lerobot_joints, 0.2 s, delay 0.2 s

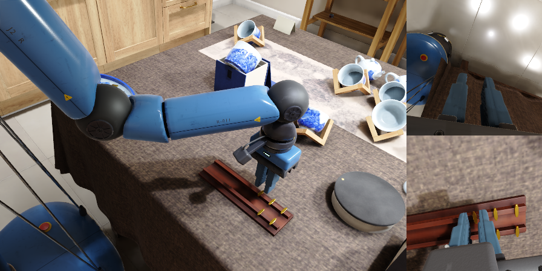R joints 38 21 79 0 -100 -39, 460 -510 830, 0 0 -100, 2 -100 0, 15. L joints 36 -6 117 0 -111 -114, 331 399 858, 0 0 -100, 98 21 0, 22. Torso joints 700. Base. Camera 22 -744 1383, 53 53 -66, 73 -68 4
{"right_j1.pos": 37.7, "right_j2.pos": 20.6, "right_j3.pos": 78.9, "right_j4.pos": -0.1, "right_j5.pos": -99.7, "right_j6.pos": -38.6, "right_grip.pos": 16, "left_j1.pos": 36.3, "left_j2.pos": -5.5, "left_j3.pos": 117.0, "left_j4.pos": 0.1, "left_j5.pos": -111.5, "left_j6.pos": -114.0, "left_grip.pos": 24, "t1.pos": 699.6, "forward.pos": 0.0, "left.pos": 0.0, "turn_left.pos": 0.0}

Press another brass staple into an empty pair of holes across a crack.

{"right_j1.pos": 37.7, "right_j2.pos": 20.7, "right_j3.pos": 75.6, "right_j4.pos": -0.1, "right_j5.pos": -96.5, "right_j6.pos": -38.1, "right_grip.pos": 16, "left_j1.pos": 36.2, "left_j2.pos": -5.5, "left_j3.pos": 117.0, "left_j4.pos": 0.1, "left_j5.pos": -111.5, "left_j6.pos": -114.0, "left_grip.pos": 24, "t1.pos": 699.6, "forward.pos": 0.0, "left.pos": 0.0, "turn_left.pos": 0.0}
